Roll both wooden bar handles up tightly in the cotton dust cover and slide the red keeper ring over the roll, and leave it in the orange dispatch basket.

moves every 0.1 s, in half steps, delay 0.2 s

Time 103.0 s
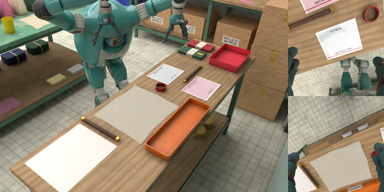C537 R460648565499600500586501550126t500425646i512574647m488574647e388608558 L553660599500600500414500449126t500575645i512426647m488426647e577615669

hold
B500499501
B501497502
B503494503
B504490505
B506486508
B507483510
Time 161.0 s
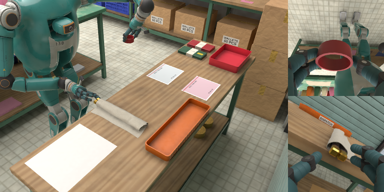C537 R440718530580500441451444433050t500466645i512533647m488533646e325698539 L487659593459587529441499419053t500534645i512464646m488464646e493614650

R498496500420500555500 L537506490434474516500e500504599
R498496500412500560500 L546508486424468515500e493534614
R498498500409500564500 L550512485420466512500
R498494498409500564500 L550508483421462506500
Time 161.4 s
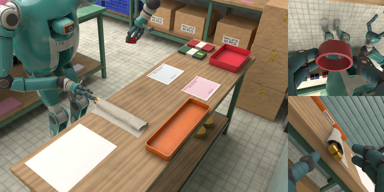C537 R439717531581500441478407470056t500463645i512535647m488535646e326697536 L494660591450586488455462419053t500534645i512464646m488464646e493615669

R496496500410500562500e504494482 L550510481423460503500
R496496500410500562500 L548510481430458499500
R498496500409500564500 L548510481438454496500
R498494500409500564500e508492481 L548510479449452491500
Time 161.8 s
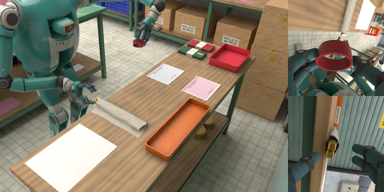C537 R438716531581500441524409534056t500463645i512536647m488536646e326696533 L505662585458560432477421444053t500534645i512464646m488464646e487626690

R496496500410500562500 L547512476457450490500
R498496500410500562500 L547512476465450487500
R498496500409500564500e512492481 L547512476475450486500
R498496500412500562500 L547508474485452485500
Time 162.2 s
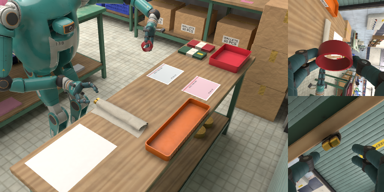C537 R438715531581500441556468577056t500463645i512536647m488536646e328694530 L516663580491532406486406469053t500534645i512464646m488464646e482636699

R498496498414500558500 L543508472496456483500
R498496500420500555500e512492481 L539506474504458482500e530430465
R496496498429500549500 L538504480508462483500e533420455
R498498500435500546500 L538508486513466485500e527436450
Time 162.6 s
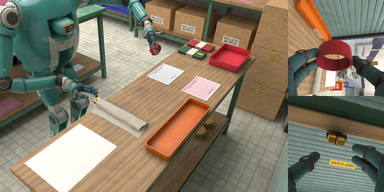C537 R438714530581500441553545572056t500463645i512536647m488536646e330692525 L526665574526523406483405472053t500534645i512464646m488464646e484631696

R498498500431500548500 L538506482520466484500e526450442
R498496500420500555500 L543510476528462481500
R496498500414500560500 L543512474536462481500
R498494500410500562500e518486480 L541506474538464482500
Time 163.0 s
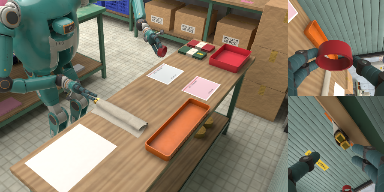C537 R437713530581500441527589536056t500463645i512536647m488536646e333691522 L535666571552528420481412457053t500534645i512464646m488464646e490620683

R498496500409500564500 L532506479536468485500
R498496500409500564500 L523506486529476489500
R496496500410500562500 L515504491519484494500
R498494500410498562500e522484478 L506500497
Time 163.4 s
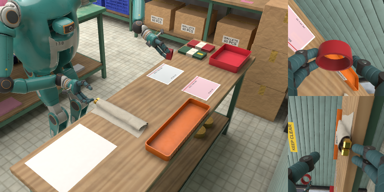C537 R437712530580500441480594473056t500463645i512536647m488536646e336688518 L543668566574538444484429431053t500534645i512464646m488464646e493614665

R498496500416500560500
R498496500425500553500 L500500500500500500500
R498498500446500539500
R498498498474500518500
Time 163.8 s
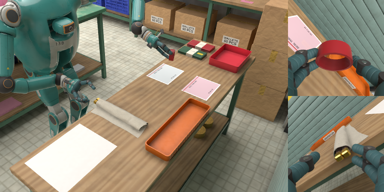C537 R436711530580500441446543428056t500463645i512536647m488536646e340685514 L545668566577539450486433427053t500534645i512464646m488464646e493613663

R500500500
R500500500498500500500
R502500500500500500500
hold
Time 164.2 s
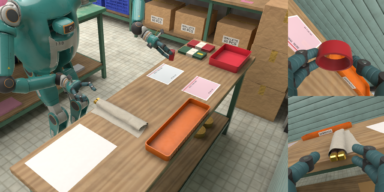C537 R436711530580500441442523422056t500463645i512536647m488536646e341685514 L544668566577539450486433427053t500534645i512464646m488464646e493613663

R500500500
R504508498t500502500i500498500m500499500
R513524495502500498500t500511499i500492499m500492499
R523534492504500496500t500503500i500498500m500498500e521506508
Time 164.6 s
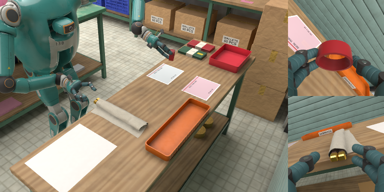C537 R436711530580500441442522422056t500463645i512536647m488536646e341685514 L544668566577539450486433427053t500534645i512464646m488464646e493613663

R531534487506500497500t500513498i500490499m500490499
R532524483t500497501i500502501m500502501
R528512483
R519504488t500504501i500495500m500495501
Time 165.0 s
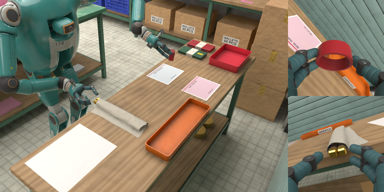C537 R441718528580500441443526422040t500472644i512529646m488529646e346686516 L544668566577539450486433427053t500534645i512464646m488464646e493613663

R510502497t500512500i500488500m500488500
R504502502i500487500
R502502504t500505500i500495500m500488500
Rt500507497i500493497m500497498
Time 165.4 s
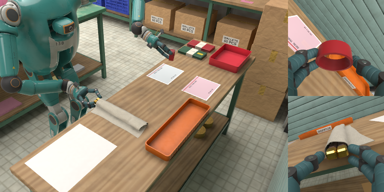C537 R445719526580500441443526422035t500474646i512526647m488526647e347686516 L544668566577539450486433427053t500534645i512464646m488464646e493613663

Rt500518493i500484494m500491496
Rt500529486i500475490m500485492
Rt500531484i500471488m500483492
Rt500530485i500466487m500485494
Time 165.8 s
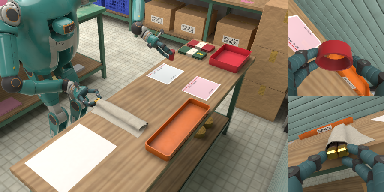C537 R445719526580500441443526422025t500479645i512527647m488514644e348686516 L544668566577539450486433427053t500534645i512464646m488464646e493613663

Rt500527486i500461485m500495499
R500502500i500460484m500500501
Ri500459483
hold
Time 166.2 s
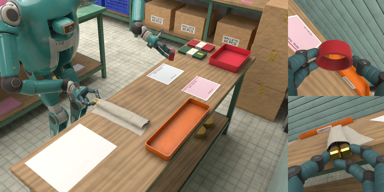C537 R445719526580500440443526422016t500484643i512530647m488503640e348686516 L544668566577539450486433427053t500534645i512464646m488464646e493613663

R500502502502500498500
R500496500522500484500
R498490498545500468500
R495486493565500456500
R493484491577498447500e474502499
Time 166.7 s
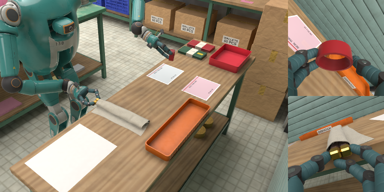C537 R445718526580500440445539426016t500484643i512530647m488503640e346687517 L544668566577539450486433427053t500534645i512464646m488464646e494613663

R491486489584500442500e472502499
R491488487584500442500t500525487m500501501e470504503
R489492487584500442500e467504505
R487492485584500440500e467502505
